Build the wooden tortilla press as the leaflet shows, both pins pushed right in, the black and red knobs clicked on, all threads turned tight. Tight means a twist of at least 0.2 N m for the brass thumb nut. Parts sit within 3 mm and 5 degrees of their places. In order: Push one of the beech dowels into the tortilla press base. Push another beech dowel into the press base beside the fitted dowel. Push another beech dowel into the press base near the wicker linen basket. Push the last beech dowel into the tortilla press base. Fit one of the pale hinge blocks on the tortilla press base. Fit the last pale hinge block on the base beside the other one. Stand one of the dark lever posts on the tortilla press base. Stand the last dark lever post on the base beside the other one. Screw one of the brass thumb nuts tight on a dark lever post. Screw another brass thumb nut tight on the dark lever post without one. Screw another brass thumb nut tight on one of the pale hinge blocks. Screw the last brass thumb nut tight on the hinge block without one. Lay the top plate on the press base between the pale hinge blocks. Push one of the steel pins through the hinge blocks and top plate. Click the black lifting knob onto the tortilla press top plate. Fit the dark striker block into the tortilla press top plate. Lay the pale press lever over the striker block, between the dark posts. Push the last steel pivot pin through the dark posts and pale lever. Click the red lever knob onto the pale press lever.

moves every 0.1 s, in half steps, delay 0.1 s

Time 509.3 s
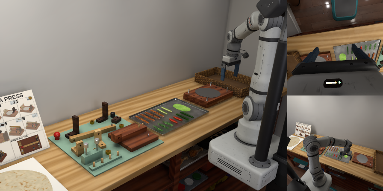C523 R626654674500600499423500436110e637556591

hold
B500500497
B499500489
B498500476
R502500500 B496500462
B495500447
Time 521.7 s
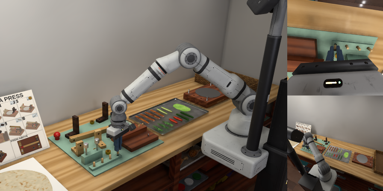C523 R480710572500600500442500418009e552598587

R543446558
R562470581
R571484594
R575490596
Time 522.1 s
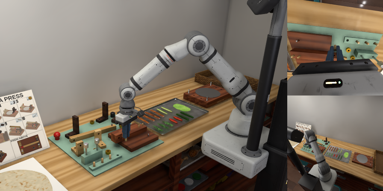C523 R490701586500600500442500418009e561586594

R575492598
R575492598
R575490600
R577490600
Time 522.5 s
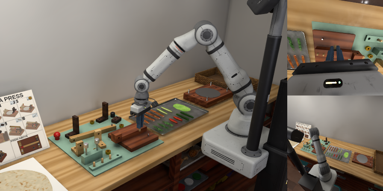C523 R506699607500600499442499418009e572576605

R577490598
R575492598
R575492598
R575492600
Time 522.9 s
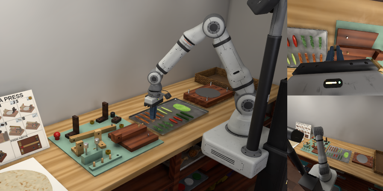C523 R523697628500600499442499418009e583570614

R575492600
R575492600
R575494600
R575500600
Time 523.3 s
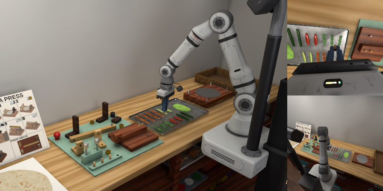C523 R539695650500600499442499418009e592566623

R573504600
R575508600
R575510602
R575510602
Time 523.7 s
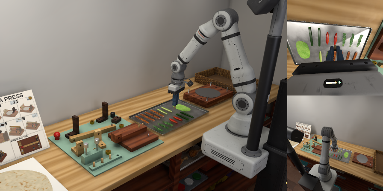C523 R556696671500600499442499418009e599565631

R575508602
R577508600
R577510600
R575510602
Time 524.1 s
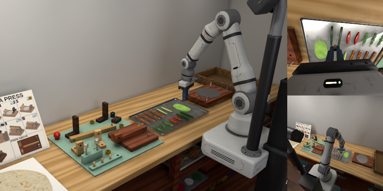C523 R572698692499600499442499418009e605567642

R575510602
R575510602
R575510602
R575510602
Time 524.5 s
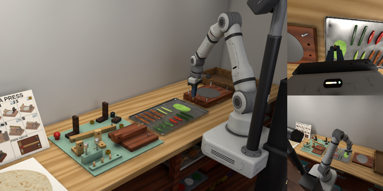C523 R588700714499600499442499418009e611572655

R571510594
R563510585
R543512560
R524514533
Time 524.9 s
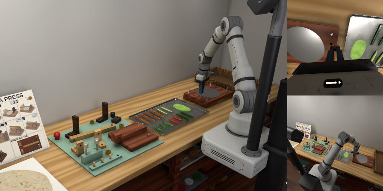C523 R603703733499600499442499418009e617579667

R509512514
R502508504
hold
hold
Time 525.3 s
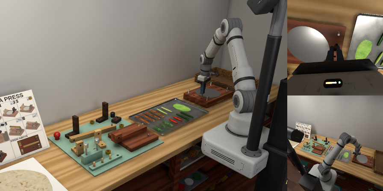C523 R605705736500600500442500418009e619582670

hold
R498502498
hold
R496504498500500498500
R494506496
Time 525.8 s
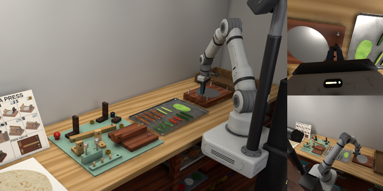C523 R604705736500600500442500418009e618582670

R496512496
R498516498
R500516500
R500514500
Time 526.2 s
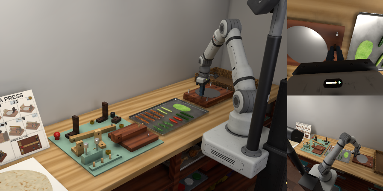C523 R603708735501600499442500418009e617583671

R500512500
R500512500
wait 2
R500504500
R500500500500500500512
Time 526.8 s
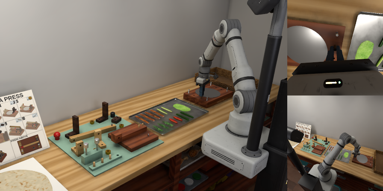C523 R603708735501600500442500418009e617584672

hold
hold
hold
R500496500
